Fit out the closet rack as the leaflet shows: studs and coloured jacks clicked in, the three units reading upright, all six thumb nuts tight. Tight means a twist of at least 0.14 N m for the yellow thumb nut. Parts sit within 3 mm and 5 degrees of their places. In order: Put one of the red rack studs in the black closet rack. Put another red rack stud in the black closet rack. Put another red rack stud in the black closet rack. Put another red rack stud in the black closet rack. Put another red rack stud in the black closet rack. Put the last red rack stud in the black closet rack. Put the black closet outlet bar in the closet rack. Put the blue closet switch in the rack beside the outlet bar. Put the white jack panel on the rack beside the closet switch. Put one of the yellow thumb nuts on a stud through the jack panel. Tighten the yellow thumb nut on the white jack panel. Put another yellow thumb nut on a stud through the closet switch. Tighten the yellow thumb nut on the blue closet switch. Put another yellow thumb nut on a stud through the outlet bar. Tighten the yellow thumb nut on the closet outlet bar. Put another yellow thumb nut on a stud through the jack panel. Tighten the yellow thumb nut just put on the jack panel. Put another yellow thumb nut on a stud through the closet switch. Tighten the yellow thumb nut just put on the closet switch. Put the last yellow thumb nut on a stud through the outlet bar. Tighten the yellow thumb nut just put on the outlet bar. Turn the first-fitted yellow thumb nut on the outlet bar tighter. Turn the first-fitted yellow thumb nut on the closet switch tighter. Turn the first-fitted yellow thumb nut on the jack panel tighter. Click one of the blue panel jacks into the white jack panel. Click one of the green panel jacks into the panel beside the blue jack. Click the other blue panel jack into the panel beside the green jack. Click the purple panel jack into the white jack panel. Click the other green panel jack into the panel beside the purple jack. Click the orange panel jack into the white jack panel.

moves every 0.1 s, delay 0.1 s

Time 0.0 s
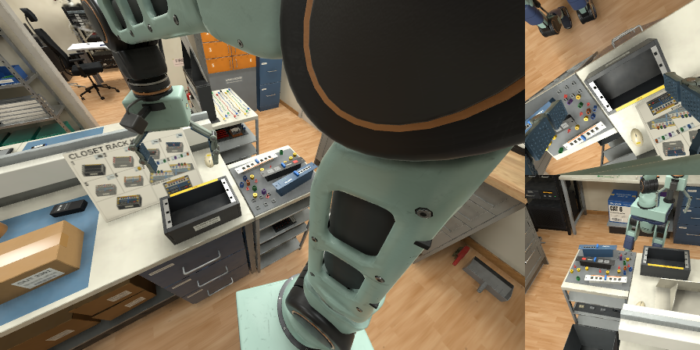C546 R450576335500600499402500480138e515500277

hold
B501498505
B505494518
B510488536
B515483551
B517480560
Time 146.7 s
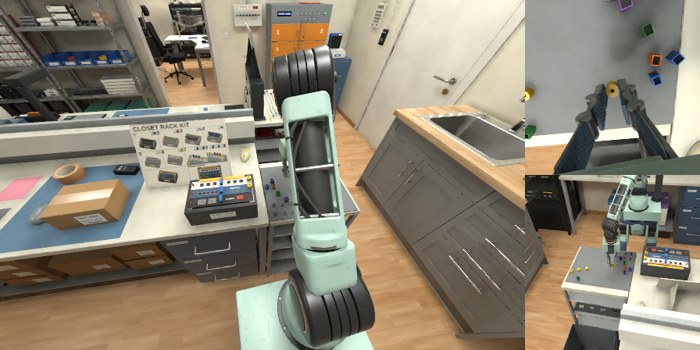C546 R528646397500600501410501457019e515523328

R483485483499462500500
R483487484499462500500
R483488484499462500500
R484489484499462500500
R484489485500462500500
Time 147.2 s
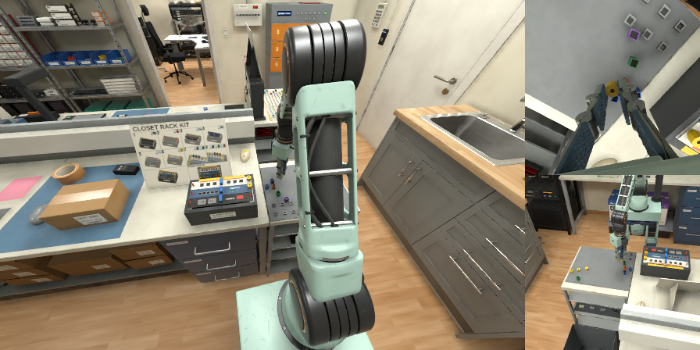C546 R518639389500600500461500408019e518515319

R484490485500462500500
R484490485500463500500
R483490485499462500500
R483491485499462500500
R483491484500462500500
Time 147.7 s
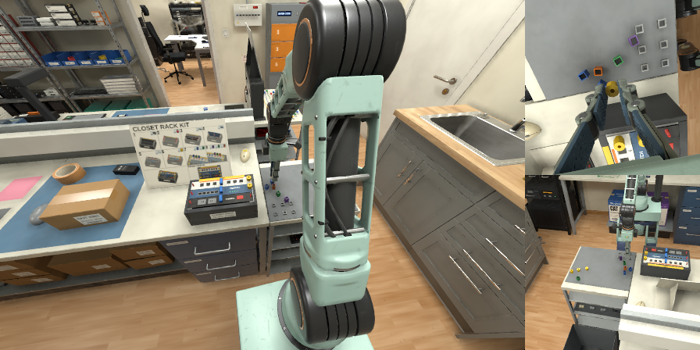C546 R509634380500600500531500405019e521510311

R483491484500462500500
R483491484499463500500
R482492484499462500500
R481492482500462500500
R480492480500462500500
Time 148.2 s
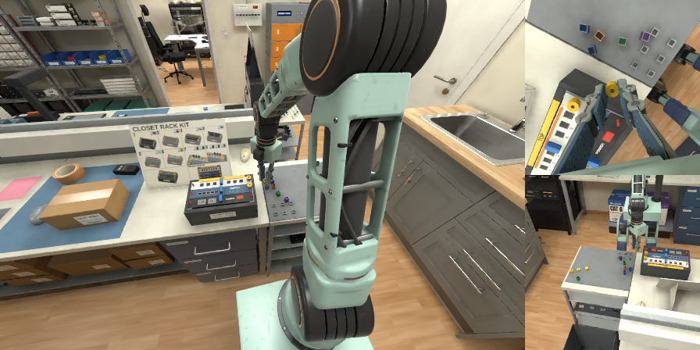C547 R500629371500600500586500449019e522507304

R478493479499462500500
R477494479499463500500
R478499480499468500500
R481504483500475501500
R489508490500486501500
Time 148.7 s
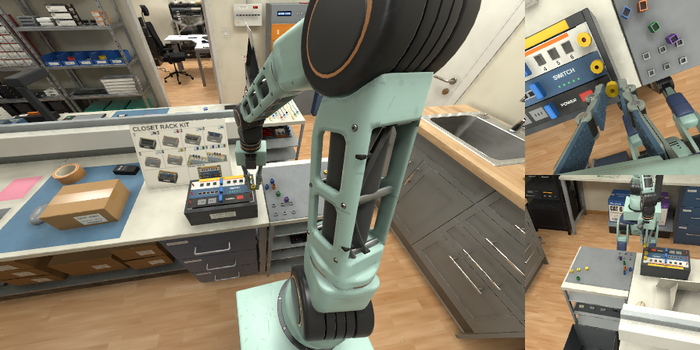C546 R488627361500600500600500510019e521505299

R496508496
hold
hold
R501500500500500500500
hold
R500501500500499500500
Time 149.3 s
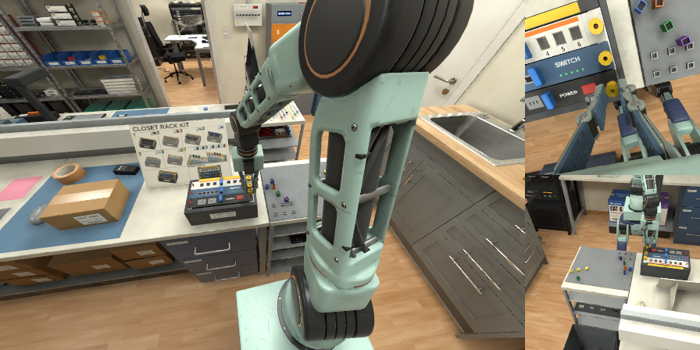C546 R487629359499600499599501514019e521505299

R500501500500496499500
R501501500500492499500e497500501
R501503500500489500500
R500506500500489500500
R500507500500489500500
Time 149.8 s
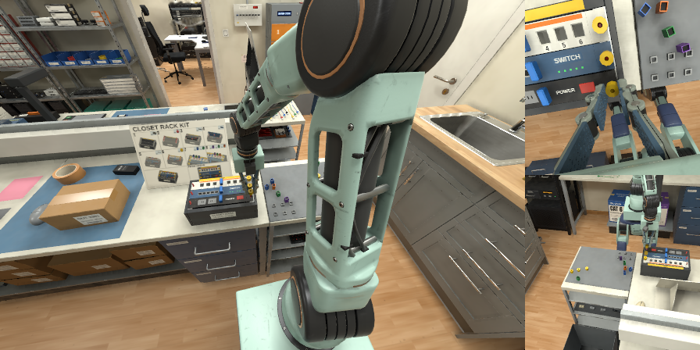C546 R488631359500600499597500526019e521505301

R500508501500490500500
R500507500500494500500
R500505500
hold
R500503500500504500500
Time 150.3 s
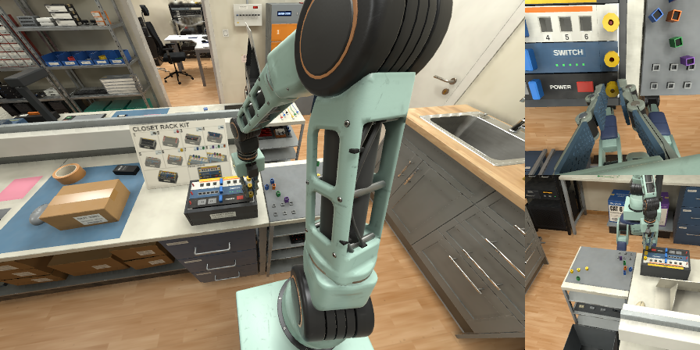C546 R487634360500600499593500537019e521506303

R501503500500525500500
R501503500500547500500
R500503500499558500500
R500503500499560500500
R500503500500561499500
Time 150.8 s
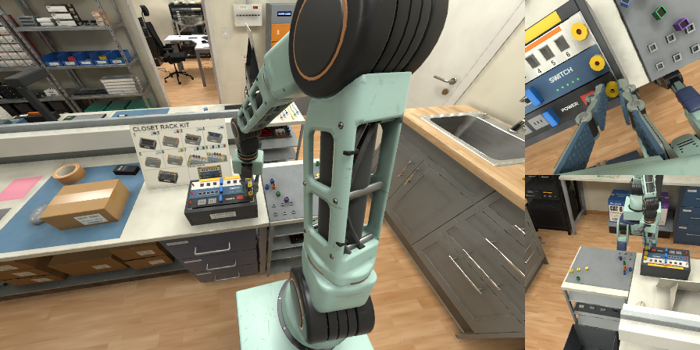C546 R487634360499600499595500469019e518506301

R500502500500560499500
R500502500500561500500
R500502500500561500500
R500502500500561500500
R500502500499561500500
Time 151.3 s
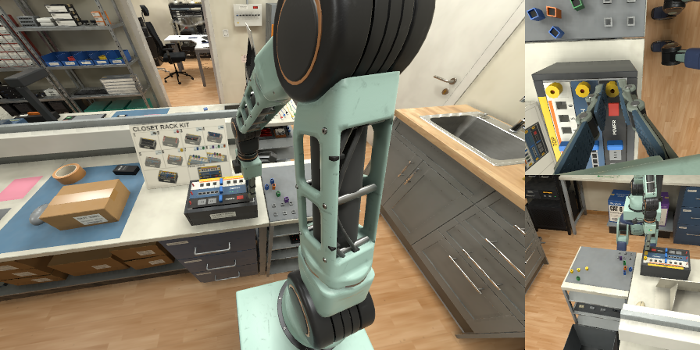C546 R487634360500600500514500401019e514506299

R500502500499560500500
R500502500500560500500
R500502500500561500500e488501496
R500502500500560500500
R500502500500560500500
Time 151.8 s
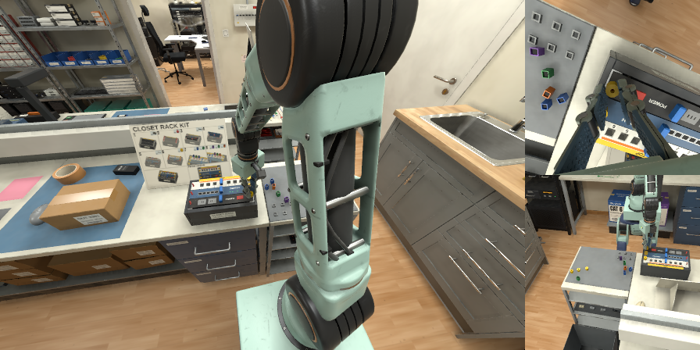C546 R487634359500600500417500445019e509506297

R500502500500560500500
R500502500500560500500
R500502500500561500500
R500502500500560500500
R500502500500561500500
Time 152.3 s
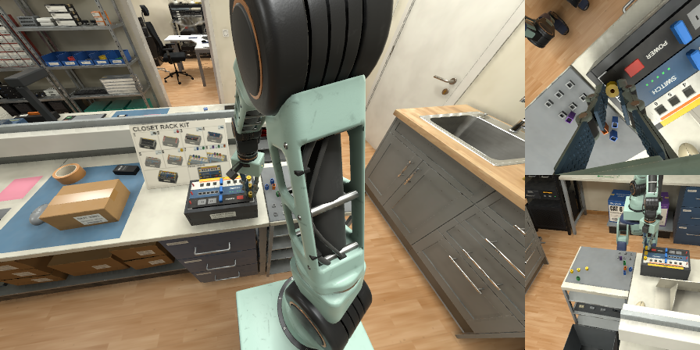C546 R487634359500600500414500550019e504506296

R500502500500561500500
R500502500500560500500
R500502500500561500500
R500502500500561500500
R500502500500561500500e483505496
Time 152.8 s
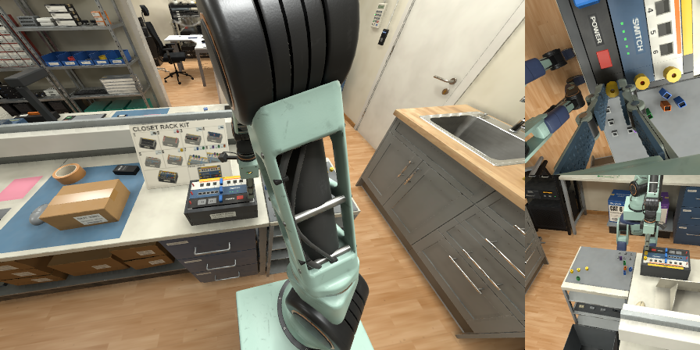C546 R487634360500600500508500600019e499507294

R500502500500560500500
R500502500500560500500
R500502500500560500500
R500502499499557499500e474510494
R501503499499554499500e457519490
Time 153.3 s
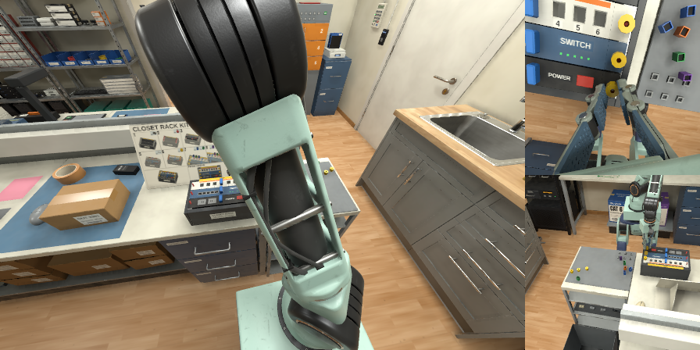C546 R487634360500600499593500537019e489510291

R500502499500538499500e459520490
R500502499500517499500
hold
hold
R500500500500500500500
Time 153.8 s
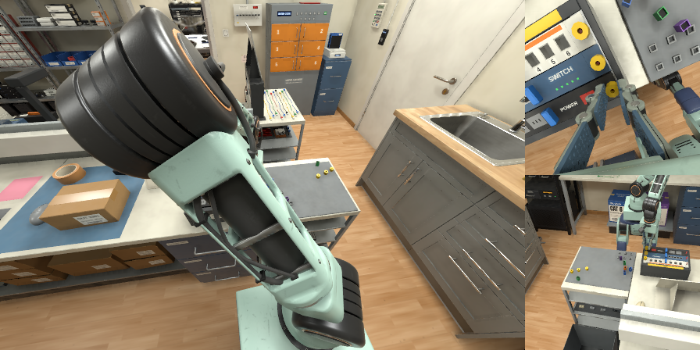C546 R487634360500600499600500494019e479515288

hold
hold
hold
R500500500500500500510
hold
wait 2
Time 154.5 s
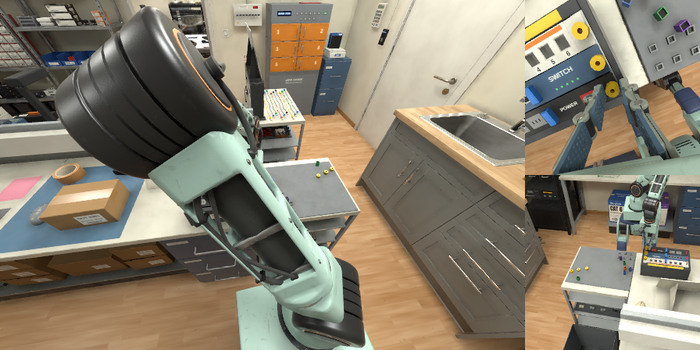C546 R488634360500600499600500494029e479515288

R500500500500496500500
R500501500500475500500e499501500
R500502500500453500500
R500502499500442500500
R501500500500441500500
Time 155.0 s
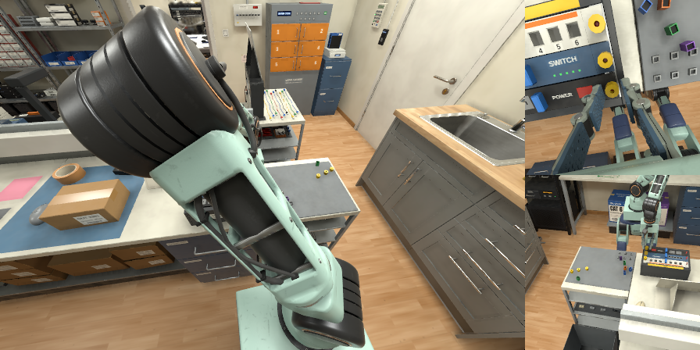C546 R488634359500600499592500540029e483513289

R500499500500441500500
R499499501501441501500
R500500500500441501500
R501500500500440500500
R500500501500441500500
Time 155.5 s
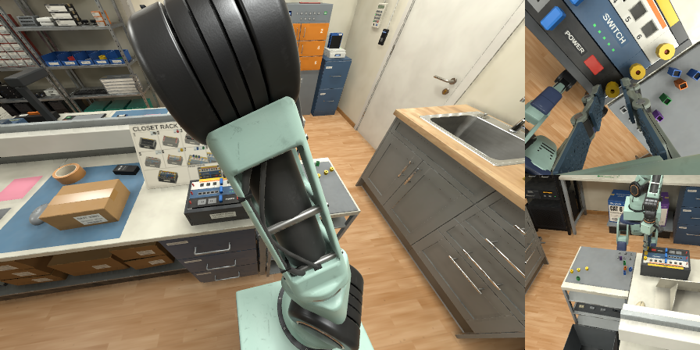C546 R488634359500600499503501600029e494508292

R500500500500441501500
R500499500500441501500
R500499500500441500500
R499500500500441500500
R499500500500440501500
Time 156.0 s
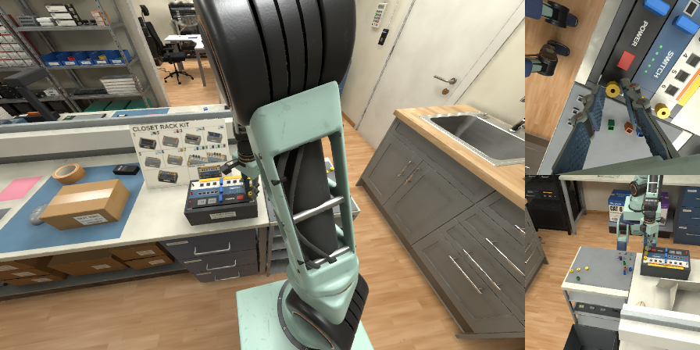C546 R488634360500600499412500547029e502507295

R500500500500440501500
R501500500501441500500
R500500500501441500500
R500500500500440500500
R500500500500441500500
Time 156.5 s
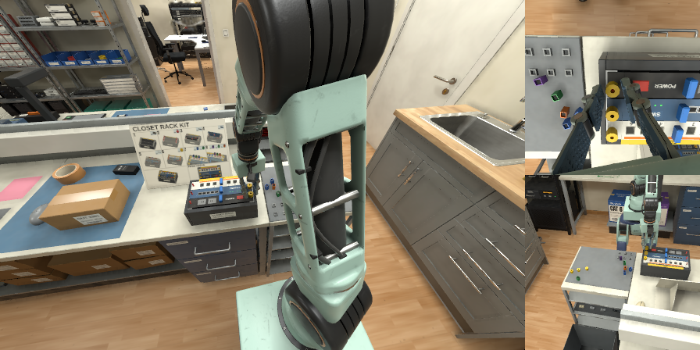C546 R487634359499600500420499440029e508506297

R500500500500441500500
R500500500500441500500
R500500500500440500500
R500500500500441500500e504500503
R500500500500440500500
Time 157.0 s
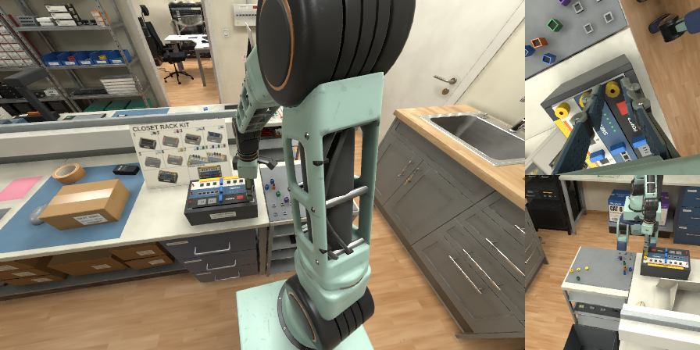C547 R488634359500600499519499402029e512506299

R500501500500441500500
R501501500500441500500
R500500500500441501500
R500500500500444501471
R500500500500465500500
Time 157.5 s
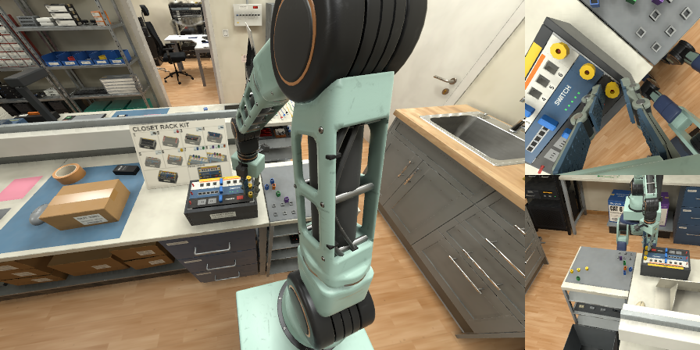C546 R488634359500600498596500473029e516506301

hold
hold
hold
hold
R500499500500504500500
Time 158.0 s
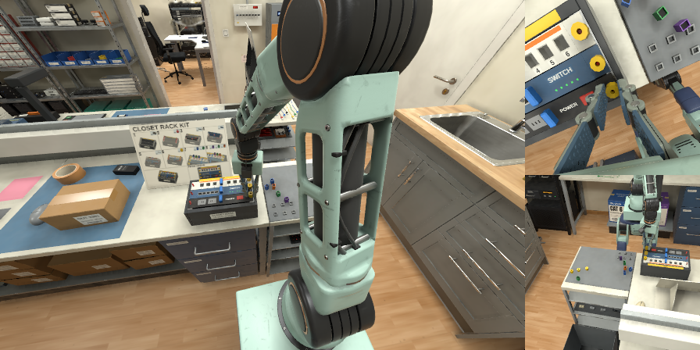C546 R487635359500600498600499493019e516506301

R500499500500524500500
R500499500500547500500
R500499500500558500500
R500499500500559500500
R500499500500559500500e490500495
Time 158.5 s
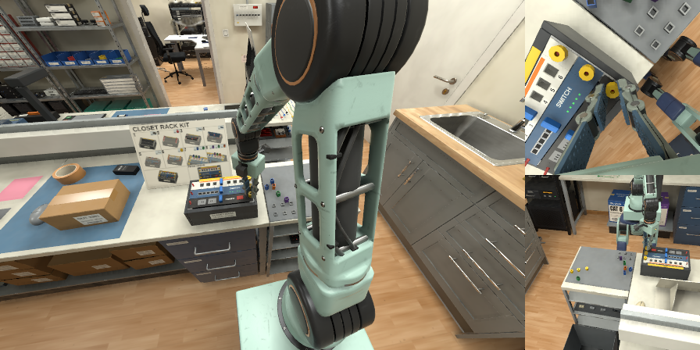C547 R488635359500600498572499431019e514506300

R500499500500559500500
R500499500500559499500
R500499500500559499500
R500499500500559500500
R500499500500559500500
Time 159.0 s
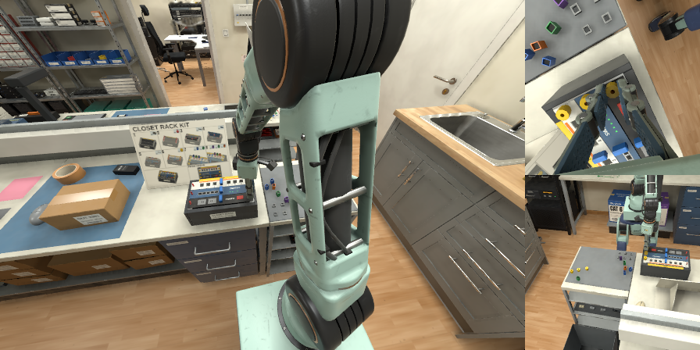C546 R488635359500600499470499404019e509506298

R500499500499560500500
R500499500499559500500
R500499500500559500500
R500499500500558500500e489501495
R500499500500559500500
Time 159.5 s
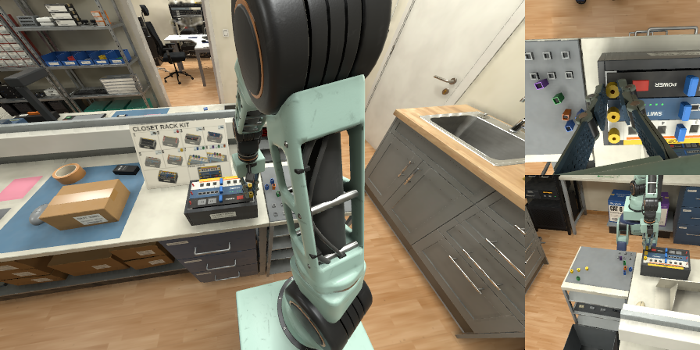C547 R488635359499600499401499485019e504506296

R500499500500559500500
R500499500500559500500
R500499500500559500500
R500499500500560500500
R500499500500559500500e485504495
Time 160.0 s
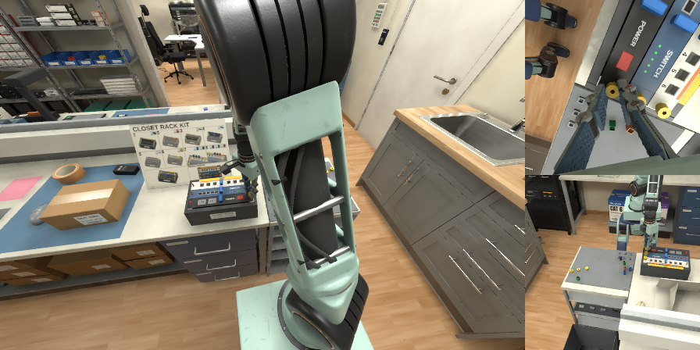C547 R488635359500600500443500582019e499507294

R500499500500559500500
R500499500500559500500
R501499500499558500500
R501499500499559499500
R500499500499559499500
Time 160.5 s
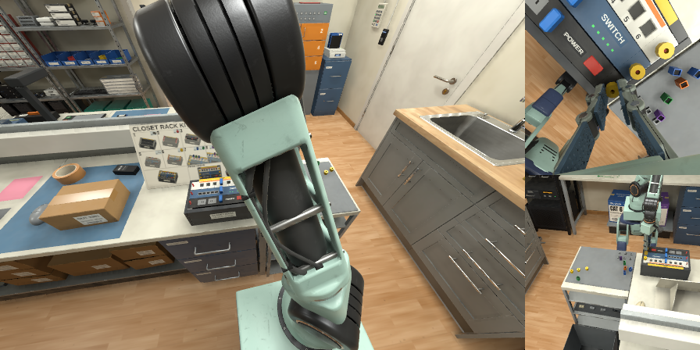C547 R488635359500600499548501588019e490510291

R500499499500559499500e476510493
R501499499500559499500
R501500499499555499500e461521490
R500499499499534499500e467520492
R500499499500513499500
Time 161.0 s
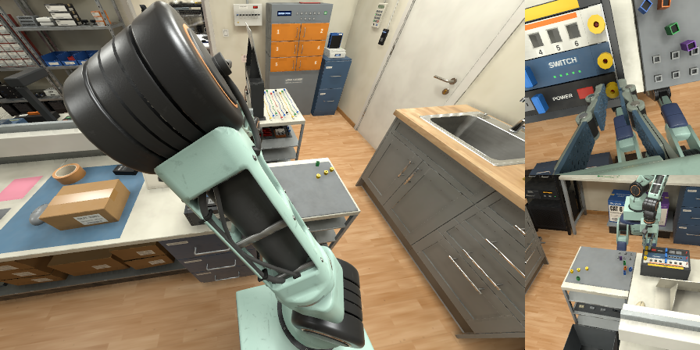C547 R488635359499600499600501502019e475518287

hold
hold
R500499499500499500510
hold
hold
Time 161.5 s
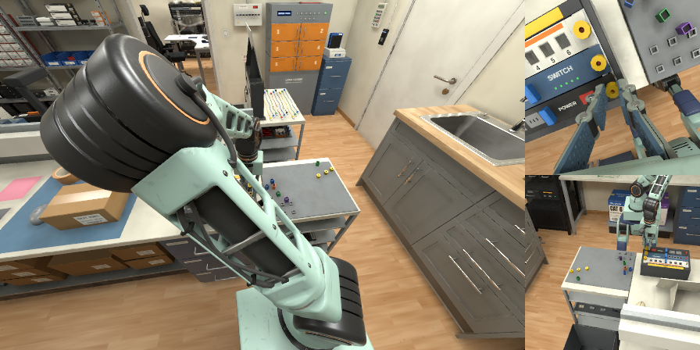C547 R487634359500600499600500497023e474518287

hold
R500501500500496499500
R500500500500475500500
R500500500500452500500
R501500500500443500500
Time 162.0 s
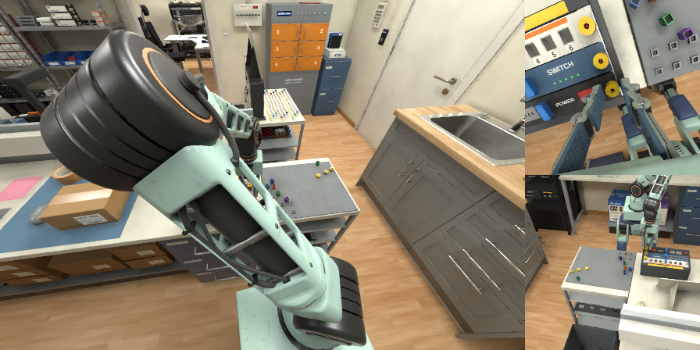C546 R488634359500600499597500523029e479515288

R500500500500441500500
R500499501500441501500
R500499501500440501500
R500499500500440501500
R500500500501441500500
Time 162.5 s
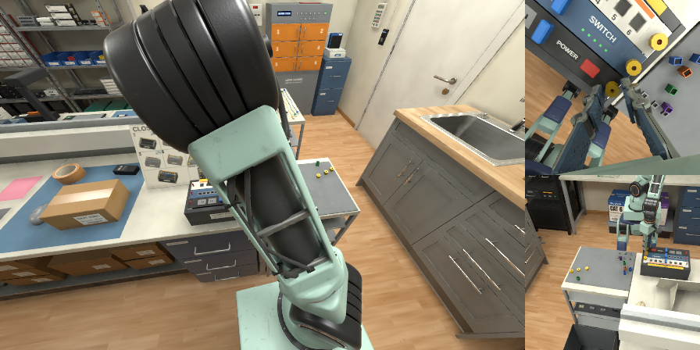C546 R487634359500600499521501598029e491509291

R500500500501441500500e514495504
R500500500500440500500
R500500500500441500500
R500500500500442501500
R500500499500441501500
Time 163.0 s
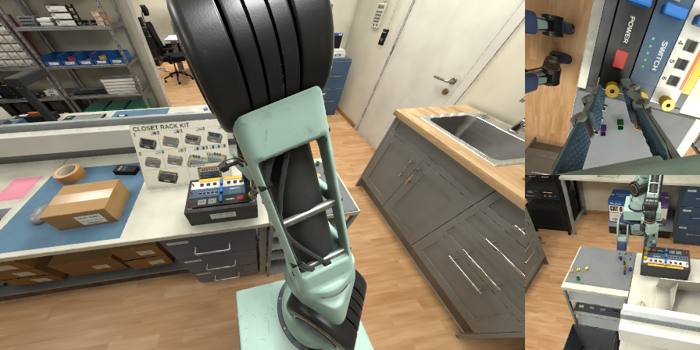C546 R488635360500600500422500562029e499507294

R500500500500440500500
R500499500500440500500
R500500500500440500500
R500500500500440500500
R500500501500441500500
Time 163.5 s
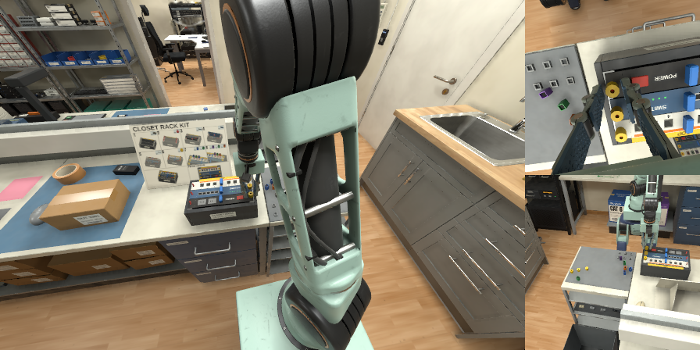C546 R488635359499600499410499456029e506506297

R500500500500441500500e506500502
R500500500500440500500
R500499500500441501500
R500499501500441501500
R500500500500440500500
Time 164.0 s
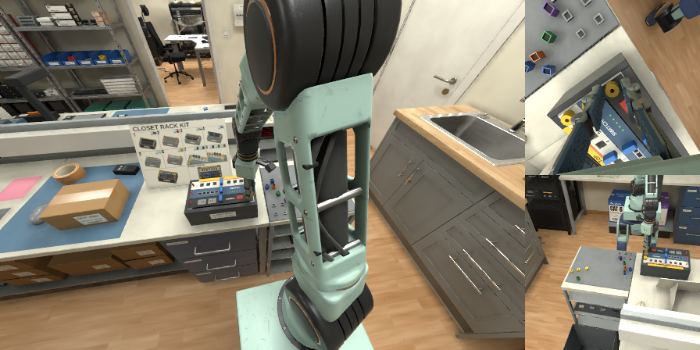C546 R488634360499600498500498400029e510506298

R500501500501441500500
R500501500501442500500
R501500500500440500500
R500500500500440500500
R500500500500445500471e504499501
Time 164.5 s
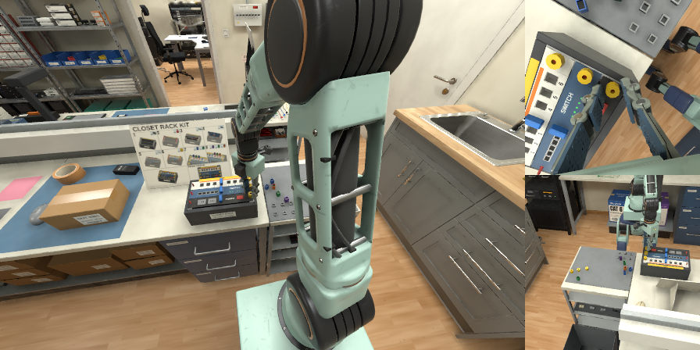C546 R488634360500600499590499457029e514506300

R500500499500466500500
R500500500500487500500
R500500500
hold
hold
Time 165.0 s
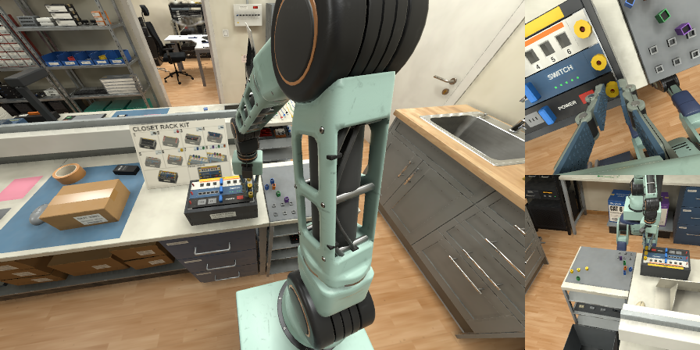C546 R487634359501600499600499498019e515506300

R500500500500505500500
R500500500500525500500
R500500500500547500500
R500500500500557500500
R500500500500560500500
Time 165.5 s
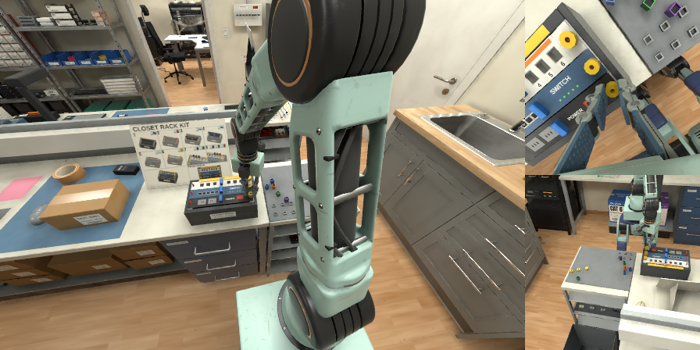C546 R487634359500600499588499452019e513506300

R500500500500560500500
R500500500500559500500
R500500500500560500500
R500500500499559500500
R500500500499559500500e489501496
